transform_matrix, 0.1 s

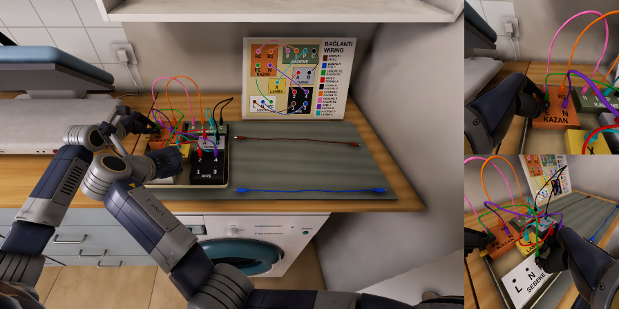R 509 194 978, 51 26 -82, 49 -87 4, 0, tips 16 37 124, 16 58 126, 7 45 63, -10 43 56, -22 42 51. L 654 267 972, 34 -57 -75, -92 -35 -15, 0, tips 20 -39 124, 16 -58 126, 7 -45 63, -10 -43 56, -22 -42 51. Base. Head 0 48. Camera 109 2 1450, 67 0 -74, 0 -100 0
right matrix: 0.702 0.494 0.513 0.509 0.424 -0.869 0.256 0.194 0.572 0.038 -0.819 0.978; gripper: 0.000; thumb: 0.016 0.037 0.124; index: 0.016 0.058 0.126; middle: 0.007 0.045 0.063; ring: -0.010 0.043 0.056; little: -0.022 0.042 0.051
left matrix: 0.176 -0.925 0.338 0.654 -0.744 -0.350 -0.569 0.267 0.645 -0.151 -0.750 0.972; gripper: 0.000; thumb: 0.020 -0.039 0.124; index: 0.016 -0.058 0.126; middle: 0.007 -0.045 0.063; ring: -0.010 -0.043 0.056; little: -0.022 -0.042 0.051
base: 0.000 0.000 0.000
head: 0.000 0.839

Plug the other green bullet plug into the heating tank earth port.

right matrix: 0.708 0.495 0.504 0.508 0.427 -0.868 0.253 0.194 0.563 0.037 -0.826 0.963; thumb: 0.020 0.067 0.110; index: 0.022 0.027 0.111; ring: -0.010 0.043 0.055; little: -0.021 0.042 0.051
left matrix: 0.168 -0.926 0.339 0.653 -0.741 -0.345 -0.576 0.264 0.650 -0.155 -0.744 0.957; thumb: 0.019 -0.068 0.110; index: 0.022 -0.026 0.110; ring: -0.011 -0.043 0.056; little: -0.021 -0.042 0.050
